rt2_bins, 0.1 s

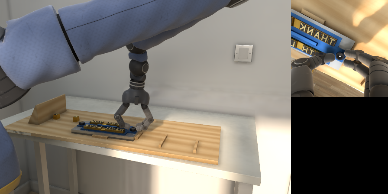R 640 -239 46, -2 10 -100, 53 -84 -9, 23, tips 0 -23 159, 15 22 160, -15 22 160. Base. Camera -232 -723 447, 87 42 -26, 44 -90 1

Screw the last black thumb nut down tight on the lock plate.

0 128 128 128 128 125 157 218 128 128 128 128 128 128 128 128 128 128 128 128
